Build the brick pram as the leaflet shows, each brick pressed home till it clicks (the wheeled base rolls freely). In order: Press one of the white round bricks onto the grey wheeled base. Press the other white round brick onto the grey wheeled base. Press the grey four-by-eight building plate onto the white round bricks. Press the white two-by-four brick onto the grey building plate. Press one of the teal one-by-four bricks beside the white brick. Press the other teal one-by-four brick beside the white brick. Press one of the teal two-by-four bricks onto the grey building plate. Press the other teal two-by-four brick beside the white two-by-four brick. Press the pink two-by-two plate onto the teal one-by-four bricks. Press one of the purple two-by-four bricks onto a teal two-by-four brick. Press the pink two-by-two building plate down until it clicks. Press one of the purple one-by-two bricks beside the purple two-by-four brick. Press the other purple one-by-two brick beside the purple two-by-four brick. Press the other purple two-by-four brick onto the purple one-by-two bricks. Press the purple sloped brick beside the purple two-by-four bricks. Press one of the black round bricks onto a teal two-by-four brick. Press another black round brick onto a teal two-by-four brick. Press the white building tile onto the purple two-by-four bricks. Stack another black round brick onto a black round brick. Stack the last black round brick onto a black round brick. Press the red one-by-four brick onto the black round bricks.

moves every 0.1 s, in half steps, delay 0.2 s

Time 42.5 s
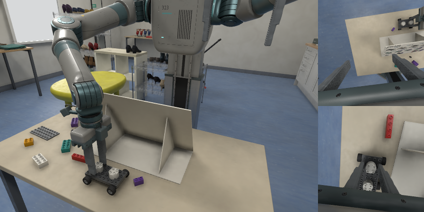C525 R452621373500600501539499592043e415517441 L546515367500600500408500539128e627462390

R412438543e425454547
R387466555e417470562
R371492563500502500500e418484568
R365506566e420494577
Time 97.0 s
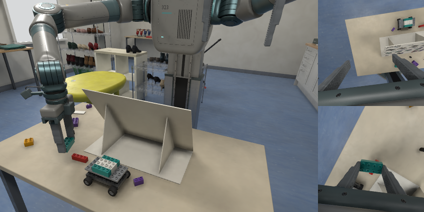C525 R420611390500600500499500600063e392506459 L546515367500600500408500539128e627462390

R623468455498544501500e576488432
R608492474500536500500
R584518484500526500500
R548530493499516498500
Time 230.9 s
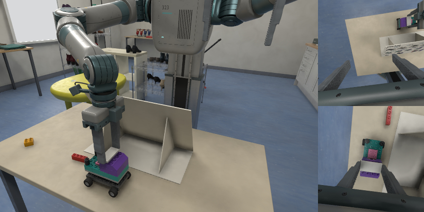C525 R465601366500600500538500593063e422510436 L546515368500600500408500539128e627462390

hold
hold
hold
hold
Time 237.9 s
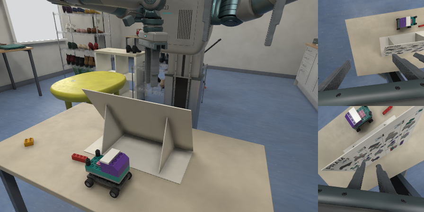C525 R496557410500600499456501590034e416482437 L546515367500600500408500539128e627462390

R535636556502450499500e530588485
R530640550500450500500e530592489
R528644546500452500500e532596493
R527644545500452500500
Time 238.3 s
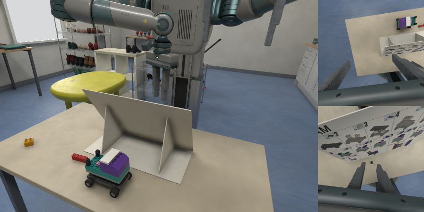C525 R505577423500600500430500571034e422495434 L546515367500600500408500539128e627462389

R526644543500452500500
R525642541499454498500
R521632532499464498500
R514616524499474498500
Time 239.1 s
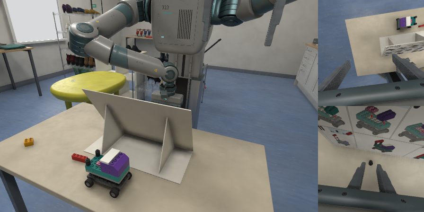C525 R512619434500600500406500535034e433523434 L546515367500600500408500539128e627462389

hold
hold
R498526501
R499548498500498500500
R499552498
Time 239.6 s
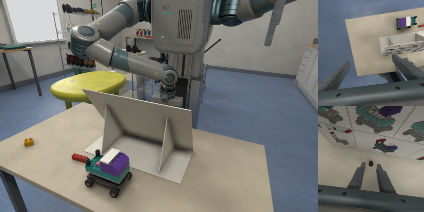C525 R512622435500600500406500533034e433525435 L546515367500600500408500539128e627462389

R499534498
hold
hold
hold
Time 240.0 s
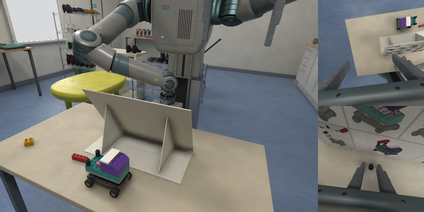C525 R512629434500600501405500533034e434529436 L546515367500600500408500539128e627462389

R499498503498500501466
hold
hold
hold
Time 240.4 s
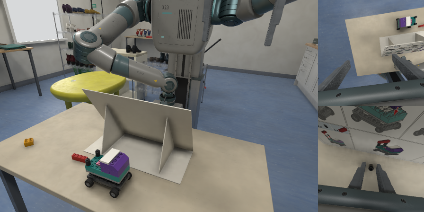C525 R512630434500600500405500533018e434529436 L546515367500600500408500539128e627462389

hold
hold
R495454498
R493408495
R485370488500502500500
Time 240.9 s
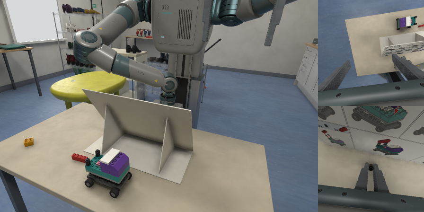C525 R512629434500600500405500533015e434529436 L546515367500600500408500539128e627462389

R478358484
R472356480
R469356478
R468356476
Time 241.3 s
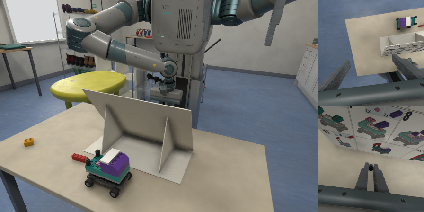C525 R510611432500600499406500533015e431518434 L546515367500600500408500539128e627462389

R467356474500502500500
R467356474e461390511
R467358474e463388516
R463360472
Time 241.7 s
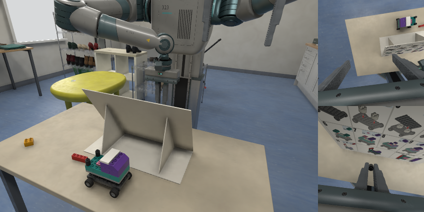C525 R505588428500600499406500534015e424501433 L546515367500600500408500539128e627462389

R459362467502502499500
R446374456
R431392443
R414420427500502500500
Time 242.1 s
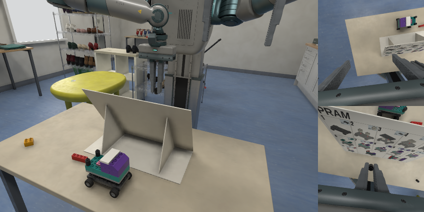C525 R500569423500600499406500534015e418484436 L546515367500600500408500539128e627462390

R401446416
R393472409
R390492408e461510529
R393518409498502501500e465522524
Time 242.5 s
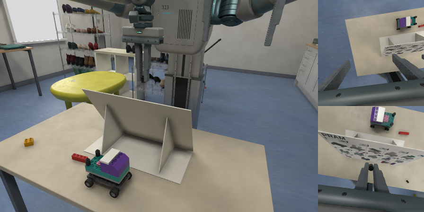C525 R488554412501600500406500535015e409476443 L546515367500600500408500539128e627462389

R398542413e476534514
R406570420e485552505
R415590429498502501500e491562500
R426610439e495572498
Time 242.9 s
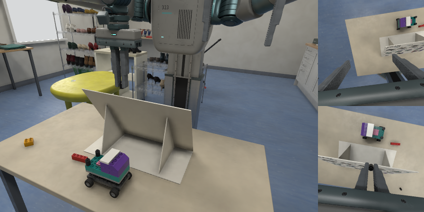C525 R470556396501600501407500536015e403478447 L546515367500600500408500539128e627462390

R434620446e500574496
R442628453498502501500
R447630457
R459626467
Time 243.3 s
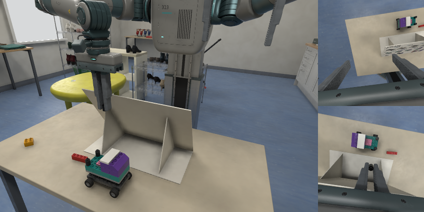C525 R458573385501600501407500537015e402488448 L546515367500600500408500539128e627462390

R472614476
R485586488
R494554496
R497524499
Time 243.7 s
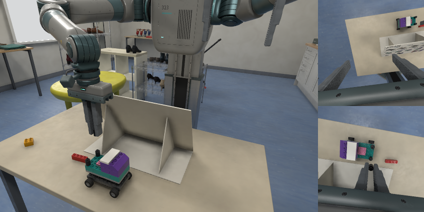C525 R452590380501600501407500538015e404501447 L546515367500600500408500539128e627462390

hold
hold
hold
R501500502498500501500
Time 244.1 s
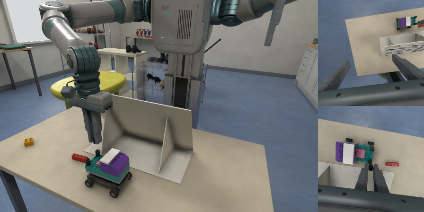C525 R451597379500600500407500538015e405505446 L546515367500600500408500539128e627462390

R502502499
R502516499
R503528501e511514495
R501534502
R501530502
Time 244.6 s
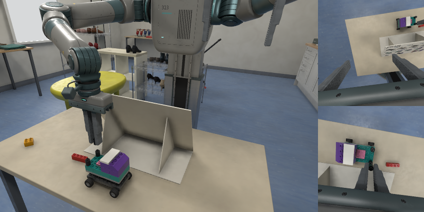C525 R451599378500600500407500538015e405505446 L546515367500600500408500539128e627462390

R499522503
R499514503
R499508503
R499504503
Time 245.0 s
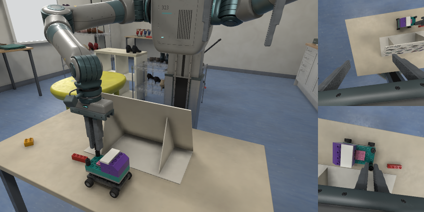C525 R452604378500600500407500538015e406508445 L546515367500600500408500539128e627462390

R499506503
R499506503
R499506503
hold
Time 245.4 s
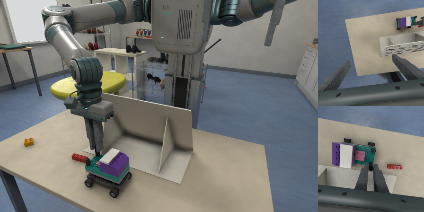C525 R451605378500600500407500538015e406509445 L546515367500600500408500539128e627462390

hold
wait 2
R499502503
R499504503
hold
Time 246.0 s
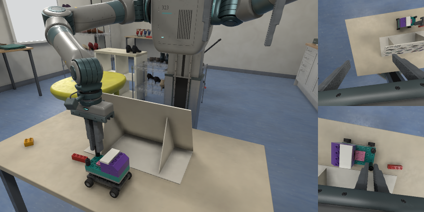C525 R452605378500600500407500537015e407509445 L546515367500600500408500539128e627462390

R499504503
hold
hold
hold
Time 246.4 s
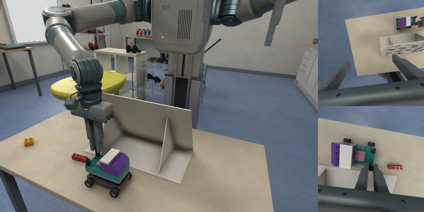C525 R452605378500600500407500537015e407509445 L546515367500600500408500539128e627462390

R499502503
R499498503500500500512
hold
hold
hold
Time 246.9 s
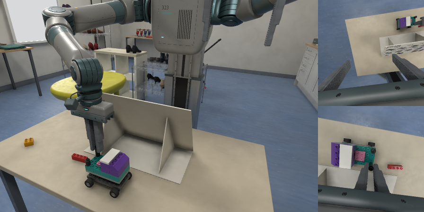C525 R452606378500600500407500537027e407509445 L546515367500600500408500539128e627462390

R499492503
R499476503
R496454504
R480426519500506500500
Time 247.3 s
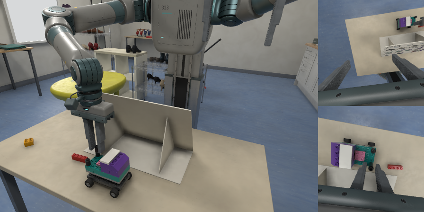C525 R452606378500600500407500537027e407509445 L546515367500600500408500539128e627462390

R462408540500512500508e450444534
R434414565500522500500e427446559
R413434585500530500500e413450580
R398456599500534500500
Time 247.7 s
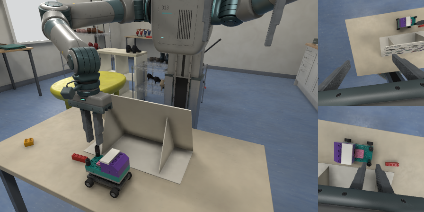C525 R450596380500600500408500540035e403504448 L546515367500600500408500539128e627462390

R393468604502536499500
R392472606502536499500
R391474607502538499500
R391474607502538499500e428482619
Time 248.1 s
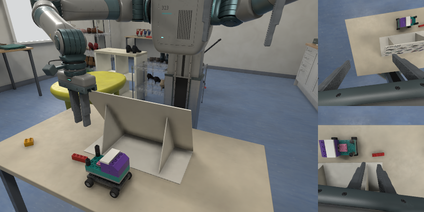C525 R435587394499600499416500555035e388497462 L546515367500600500408500539128e627463390

R393476608500538500500e436482622
R404484616500538500500
R420496626500540500500
R447514634502544499500
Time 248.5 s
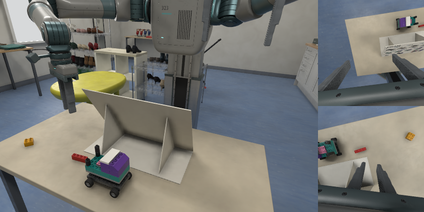C525 R420584408500600499427500569035e375494482 L546515367500600500408500539128e627462390

R474530639502544499500
R504546640502544499500
R524556636502542499500e484524589
R540564632502540499500
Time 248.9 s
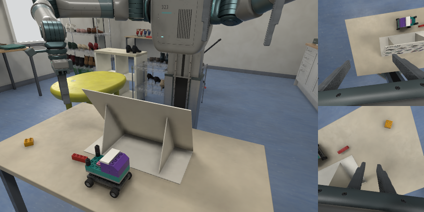C525 R407585430500600499447501585035e368494503 L546515367500600500408500539128e627462390

R549566628502538499500
R553568626502536499500
R556568624500536500500
R555570627500536500500
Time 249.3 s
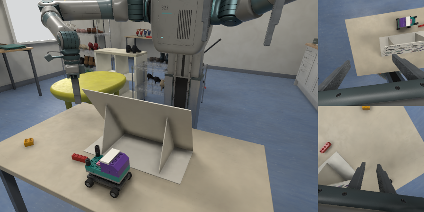C525 R411594451500600499468501595035e365499518 L546515367500600500408500539128e627462390

R557570626500538500500
R556570624500538500500
R554570620502536499500e506538539
R544576601502530499500e508542525
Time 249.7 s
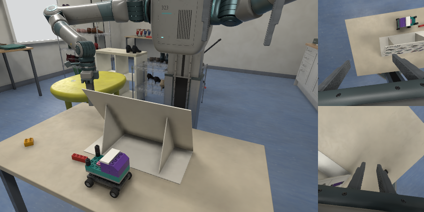C525 R420606471500600499487501599035e365506528 L546515367500600500408500539128e627462389

R534578575502522499500
R521560545
R511534521500506500500
R505512509
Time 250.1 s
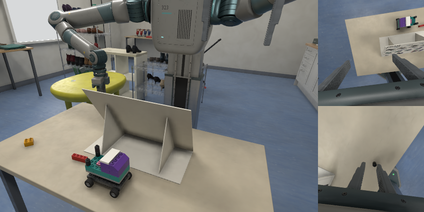C525 R427618488500600500505500600035e366512533 L546515367500600500408500539128e627462389

hold
hold
hold
hold
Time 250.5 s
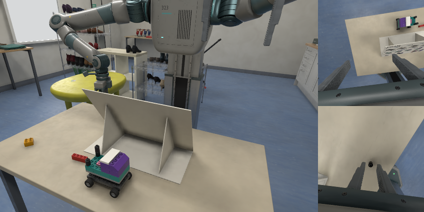C525 R428622490500600500508500600035e367515533 L546515367500600500408500539128e627462389

hold
R504500498
hold
hold
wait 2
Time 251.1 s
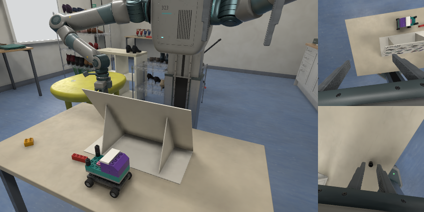C525 R428622490500600500508500600035e367515533 L546515367500600500408500539128e627462389

R500522500
R500544500
R500548500
R500534500
R501514502
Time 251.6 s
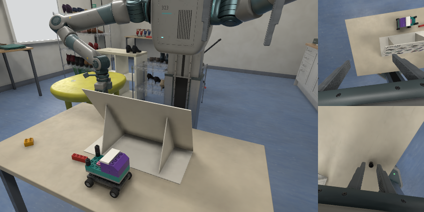C525 R428625490500600500508500600035e367517532 L546515367500600500408500539128e627462389

R501504502
hold
hold
R501498502500500500466
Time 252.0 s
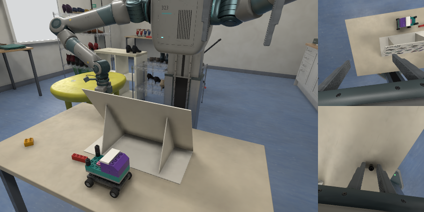C525 R428629490500600500508500600035e368519531 L546515367500600500408500539128e627462389

hold
hold
hold
hold
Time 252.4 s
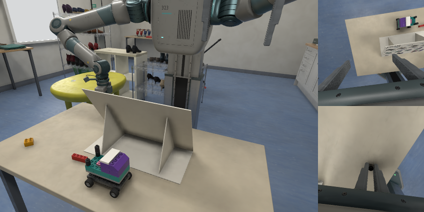C525 R428629490500600500508500600015e368519531 L546515367500600500408500539128e627462389

hold
R497458486
R490418467500502500500
R479398432500504500500
R471404407500506500500e489448465
R464420386500508500500e493458443
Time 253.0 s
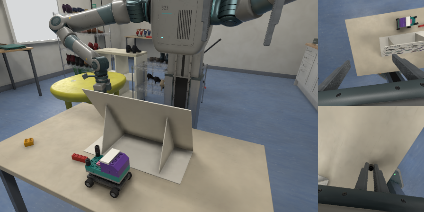C525 R427625488500600500508500600015e367517531 L546515367500600500408500539128e627462389

R461428374500508500500e495462433
R460434372500508500500e500464424
R459434371500508500500
R459434371498508501500
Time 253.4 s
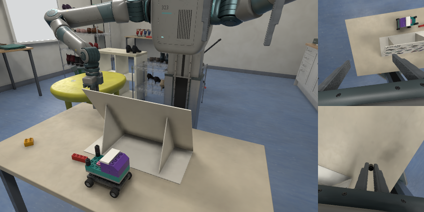C525 R422610469500600500512500599015e366509525 L546515367500600500408500539128e627462389

R459434371498508501500
R459434371498510501500
R459434371
R459434371500508500500
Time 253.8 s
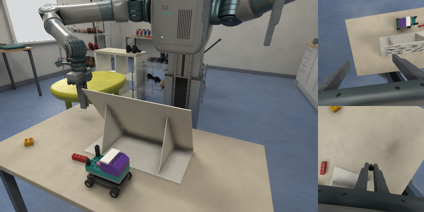C525 R415600449500600500516500599015e366504514 L546515367500600500408500539128e627462389

R461434370498508501500e519468414
R463436371498510501500
R471438367498510501500
R492450365498510501500
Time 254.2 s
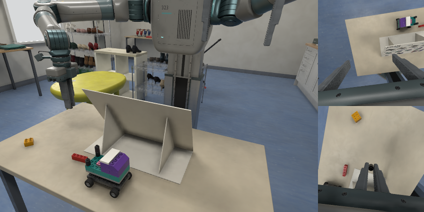C525 R408590428501600500521500598015e368500501 L546515367500600500408500539128e627462389

R518464363498510501500
R548480370499510503500
R573496375499510503500e570504373
R593510388498510501500e579510373
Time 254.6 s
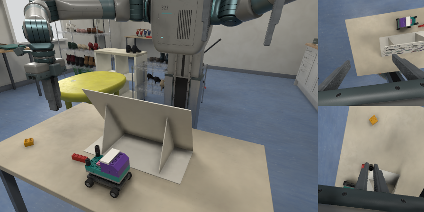C525 R406583409501600500526499597015e374496485 L546515367500600500408500539128e627462390

R604518396498510501500
R610524404
R615528408498508501500
R616530410498508501500
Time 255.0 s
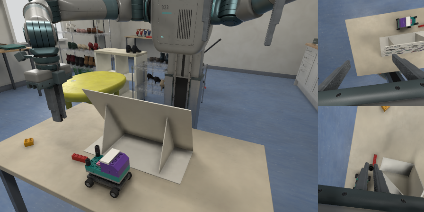C525 R421584388500600501532499595015e385497466 L546515367500600500408500539128e627462390

R613532413498508501500e606532404
R597544426497508499500e598536419
R575556444e583536438
R545552466e557536462
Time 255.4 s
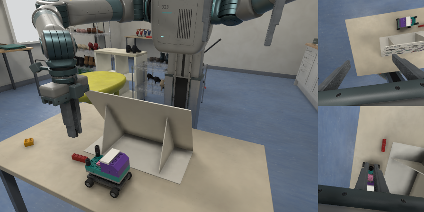C525 R439589373500600501536499593015e400502449 L546515367500600500408500539128e627462390

R521538485
R505520497
R501508502500500500500
R499500503
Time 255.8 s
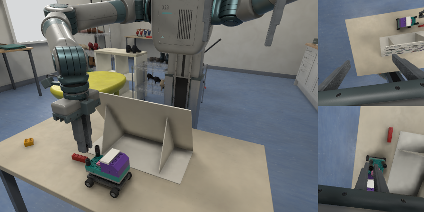C525 R447596367500600500537500593015e411507442 L546515367500600500408500539128e627462390

hold
hold
hold
hold
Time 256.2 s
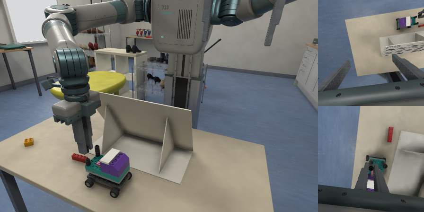C525 R447598367500600500537500593015e411508442 L546515367500600500408500539128e627462390

hold
R496496504
hold
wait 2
R500498504
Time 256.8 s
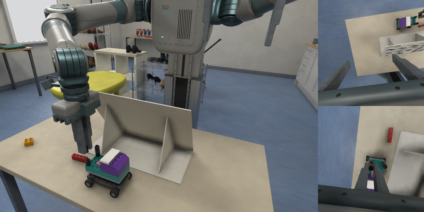C525 R447597367500600500537500593015e411508442 L546515367500600500408500539128e627462390

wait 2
R499516503
R499530503
R499538503
R499532503
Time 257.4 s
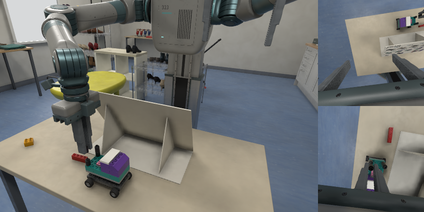C525 R447598367500600500537500593015e411508442 L546515367500600500408500539128e627462390

R499522503
R499512503
R499508503
R499506503
